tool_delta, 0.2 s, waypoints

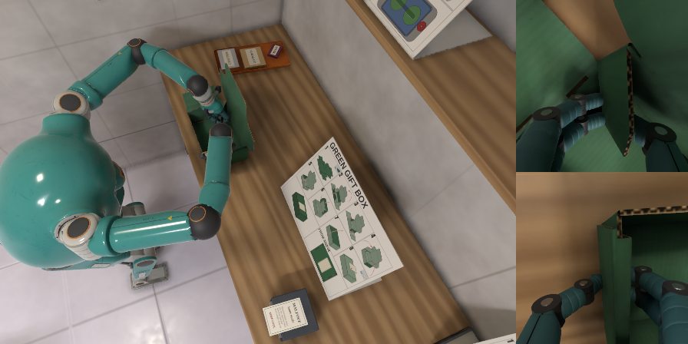R -95 1102 627, -2 99 13, -36 -13 93, 13, tips 0 -6 144, 12 23 144, -12 25 145. L -115 1112 830, 29 95 8, 87 -23 -43, 0, tips 0 11 146, 12 -6 145, -12 -2 143. Base. Camera 1979, 3 88 47, 100 -3 0

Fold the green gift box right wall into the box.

R497505493466499500487t500522487i500488498m500497499 L495497515502499501500t500488495i500505498m500502501 B500500500
